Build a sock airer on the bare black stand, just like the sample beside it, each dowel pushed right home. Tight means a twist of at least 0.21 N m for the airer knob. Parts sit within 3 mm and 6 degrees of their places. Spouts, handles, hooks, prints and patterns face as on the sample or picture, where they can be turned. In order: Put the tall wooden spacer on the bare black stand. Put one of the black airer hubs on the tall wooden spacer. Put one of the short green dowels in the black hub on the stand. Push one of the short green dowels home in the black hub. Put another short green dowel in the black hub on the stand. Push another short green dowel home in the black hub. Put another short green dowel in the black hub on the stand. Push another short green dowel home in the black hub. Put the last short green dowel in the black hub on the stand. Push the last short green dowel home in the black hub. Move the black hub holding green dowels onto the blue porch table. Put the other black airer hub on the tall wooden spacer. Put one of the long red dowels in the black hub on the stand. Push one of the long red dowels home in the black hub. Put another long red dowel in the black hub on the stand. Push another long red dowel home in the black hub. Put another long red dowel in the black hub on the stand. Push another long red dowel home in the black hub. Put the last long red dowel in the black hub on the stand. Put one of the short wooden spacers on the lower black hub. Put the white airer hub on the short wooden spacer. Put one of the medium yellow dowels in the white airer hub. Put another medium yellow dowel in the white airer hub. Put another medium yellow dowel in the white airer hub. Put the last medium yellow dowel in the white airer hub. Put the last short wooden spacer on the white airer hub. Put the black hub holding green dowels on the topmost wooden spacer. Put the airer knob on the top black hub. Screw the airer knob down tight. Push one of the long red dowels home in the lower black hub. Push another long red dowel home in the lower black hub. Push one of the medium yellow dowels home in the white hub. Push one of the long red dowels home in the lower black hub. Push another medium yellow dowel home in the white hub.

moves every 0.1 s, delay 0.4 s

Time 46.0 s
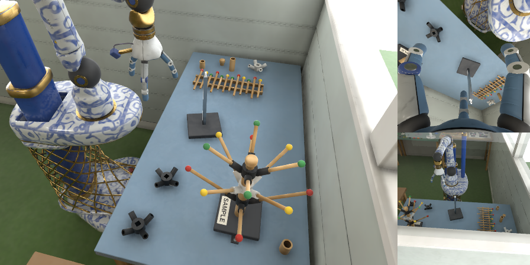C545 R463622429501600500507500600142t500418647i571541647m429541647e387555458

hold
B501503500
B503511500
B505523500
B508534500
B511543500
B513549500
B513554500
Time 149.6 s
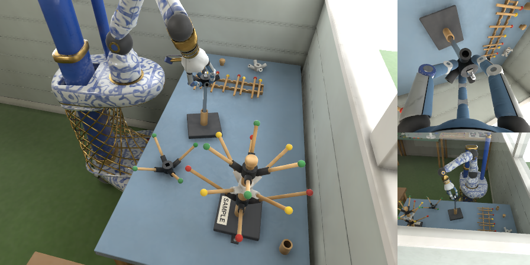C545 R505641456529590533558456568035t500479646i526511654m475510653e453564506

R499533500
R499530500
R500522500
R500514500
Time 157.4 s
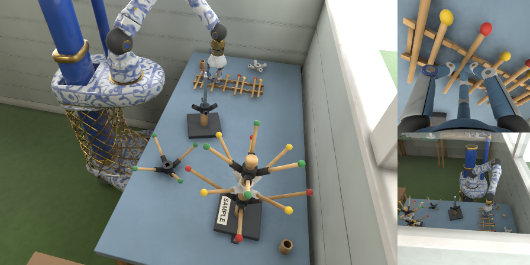C545 R523697539501600502597499476004t500483646i506504646m495504645e464583563

R499486499
R498477496502499499500
R496470490504499497500e485480487
R492465480507498495500
R487463470510497493500
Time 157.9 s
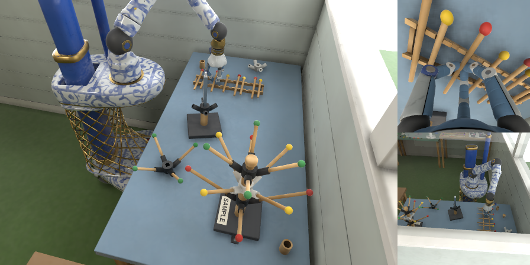C545 R523695539501600502597499476004t500483646i506504646m495504645e464583563

R484462460514495491500
R481462454517494489500
R479464451518495487500
R479468451518495486500e483488456
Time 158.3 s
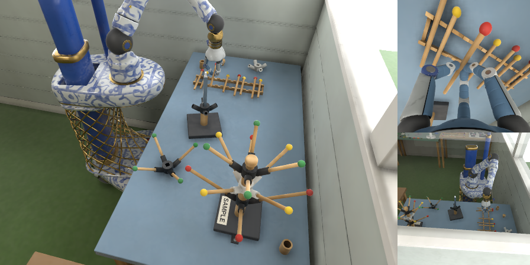C545 R520682533507599510597495478004t500483646i506504646m495504645e457574556

R481474454516495487500e497497469
R484479458514495488500e509502475
R487484464511496490500e516505480
R490490471509497492500
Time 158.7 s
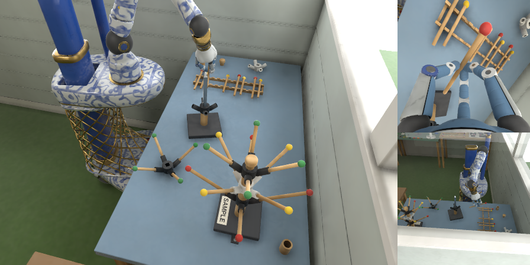C545 R514667516521593531597484482004t500483646i506504646m495504645e446560532

R494496480506498495500
R497500486503499498500
R499501493501500499500
hold
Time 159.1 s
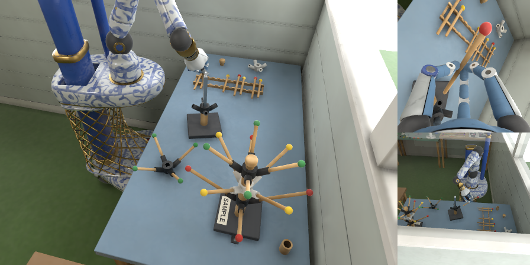C545 R506656497535577553593468484004t500483646i506504646m495504645e447560520

hold
hold
hold
R500502497500501501500
